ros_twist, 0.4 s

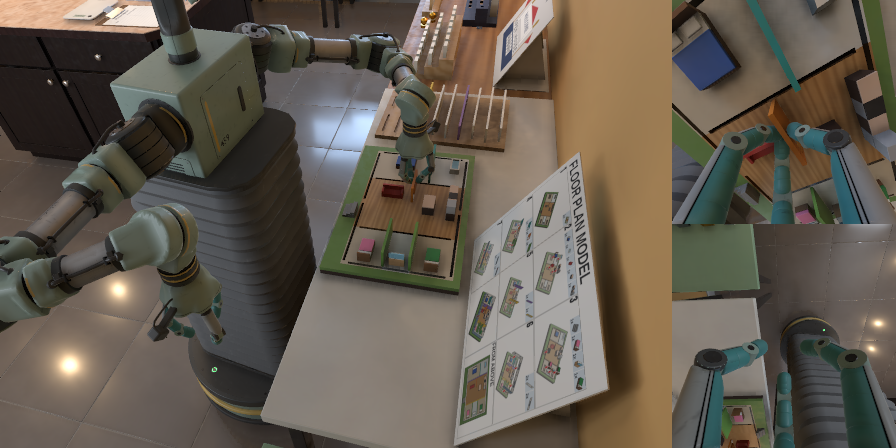R 280 -432 210, 0 0 -100, -91 42 0, 44, tips 0 -30 147, 26 15 147, -26 15 147. L 469 228 73, 2 0 -100, 99 13 2, 5, tips 0 13 146, 6 -7 145, -6 -7 144. Base. Camera 726 -774 928, -32 64 -70, 92 38 -8

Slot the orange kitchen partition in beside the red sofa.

right_twist: {linear: {x: 0.001, y: -0.001, z: -0.001}, angular: {x: 0.00, y: 0.00, z: 0.00}}
right_gripper: {position: 0.044}
right_thumb: {thumb_x: 0.000, thumb_y: 0.000, thumb_z: 0.000}
right_index: {index_x: 0.000, index_y: 0.000, index_z: 0.000}
right_middle: {middle_x: 0.000, middle_y: 0.000, middle_z: 0.000}
left_twist: {linear: {x: 0.001, y: -0.001, z: 0.000}, angular: {x: 0.00, y: 0.00, z: 0.00}}
left_gripper: {position: 0.024}
left_thumb: {thumb_x: 0.000, thumb_y: 0.022, thumb_z: 0.002}
left_index: {index_x: 0.026, index_y: -0.012, index_z: 0.006}
left_middle: {middle_x: -0.027, middle_y: -0.011, middle_z: 0.006}
cmd_vel: {linear: {x: 0.000, y: 0.000}, angular: {z: 0.000}}
